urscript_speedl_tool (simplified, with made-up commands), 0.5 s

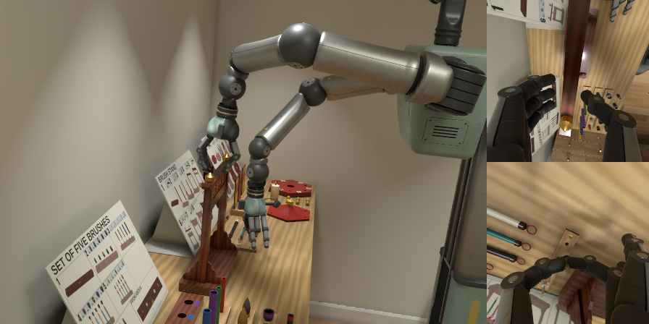R 85 684 1621, -1 100 1, 37 1 -93, 0, tips 0 -11 128, 23 83 143, 0 7 130, -23 84 143. L -47 382 1395, -12 99 1, 98 12 -16, 38, tips 0 29 145, 23 -27 146, 0 -27 146, -23 -27 147. Base. Camera 743, 2 25 97, 100 -9 0

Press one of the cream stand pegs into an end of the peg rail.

right: speedl(in_tool([-0.124, 0.147, -0.152, 0.88, -0.72, -0.38]), a=5)
right: rq_move(255)
right: set_thumb([0.000, 0.000, 0.000])
right: set_index([0.000, -0.007, 0.002])
right: set_middle([0.000, 0.000, 0.000])
right: set_ring([0.000, 0.000, 0.000])
left: speedl(in_tool([0.000, 0.000, 0.000, 0.00, 0.00, 0.00]), a=5)
left: rq_move(178)
left: set_thumb([0.000, 0.000, 0.000])
left: set_index([0.000, 0.000, 0.000])
left: set_middle([0.000, 0.000, 0.000])
left: set_ring([0.000, 0.000, 0.000])
set_base([0.000, 0.000, 0.000])
